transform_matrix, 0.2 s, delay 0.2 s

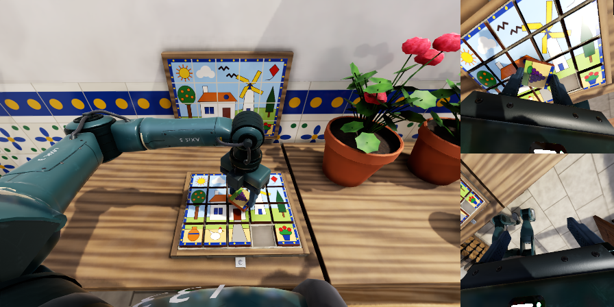R 303 -286 1081, 0 0 -100, 0 -100 0, 110. L 412 119 869, 0 1 -100, -30 -95 -1, 51. Base. Head 22 41. Camera 107 31 1296, 70 28 -66, 37 -93 0
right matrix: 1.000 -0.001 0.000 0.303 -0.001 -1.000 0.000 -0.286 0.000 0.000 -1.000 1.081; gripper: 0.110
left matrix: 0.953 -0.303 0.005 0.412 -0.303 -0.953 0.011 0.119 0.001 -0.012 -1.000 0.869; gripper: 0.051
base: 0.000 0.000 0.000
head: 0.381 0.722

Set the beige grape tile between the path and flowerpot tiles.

right matrix: 1.000 -0.001 0.001 0.303 -0.001 -1.000 0.000 -0.286 0.001 0.000 -1.000 1.081
left matrix: 0.586 -0.810 0.003 0.369 -0.810 -0.586 0.009 0.061 -0.005 -0.007 -1.000 0.861; gripper: 0.043
base: 0.000 0.000 -0.001
